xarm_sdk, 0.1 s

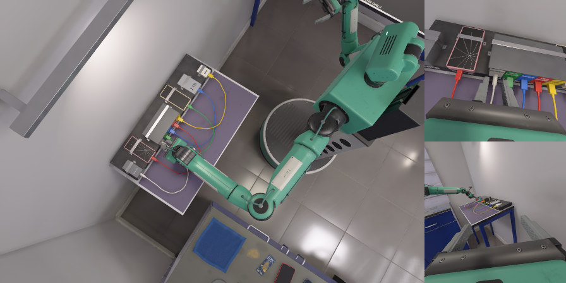R 441 -224 1055, 40 92 -7, 92 -40 -2, 110. L 554 716 927, 68 10 -73, 15 -99 0, 28. Base. Camera 244 712 2238, 11 -12 -99, -75 -66 -1
right.set_servo_cartesian([440.7, -224.4, 1054.6, -165.4, -85.7, 52.0])
right.set_gripper_position(850)
left.set_servo_cartesian([553.6, 716.5, 927.3, 179.7, -43.4, 8.9])
left.set_gripper_position(213)
base.move(0.0, 0.0, 0.0)

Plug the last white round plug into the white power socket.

right.set_servo_cartesian([440.0, -224.8, 1054.8, -165.8, -85.9, 52.4])
left.set_servo_cartesian([517.2, 711.2, 959.8, 179.9, -43.7, 8.7])
base.move(0.1, 0.0, 0.0)
